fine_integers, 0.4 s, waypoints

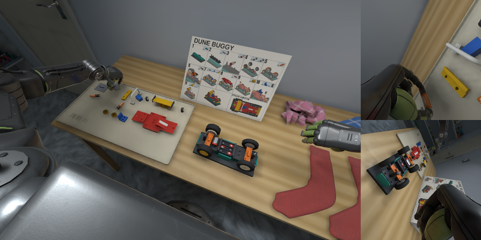R 475 -268 159, 43 17 -89, -7 99 15, 0, tips 21 44 80, 17 48 124, 6 43 75, -10 40 66, -22 39 60. L 538 581 60, 5 39 -92, -99 14 1, 29, tips 15 -17 124, 15 -78 125, 6 -44 64, -10 -42 58, -22 -41 52. Base. Head 22 55. Camera 90 28 625, 53 22 -82, 38 -93 0
47488,-26816,15948,-423,26871,2294,0,2081,4449,8001,1722,4764,12445,569,4310,7461,-979,4025,6623,-2241,3895,5960,53777,58110,6029,-18454,21303,3838,2913,1466,-1671,12434,1506,-7777,12496,640,-4391,6441,-1003,-4152,5753,-2177,-4117,5249,0,0,0,3884,9547

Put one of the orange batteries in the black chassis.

47479,-26831,15959,-422,26866,2300,0,2079,4458,7998,1710,4747,12471,592,4356,7492,-977,4026,6614,-2239,3896,5952,53806,58098,7381,-18457,21300,3837,1447,1568,-2504,12345,1579,-6981,12417,640,-4491,6305,-1006,-4171,5647,-2181,-4224,5122,-3,2,-1,3878,9545
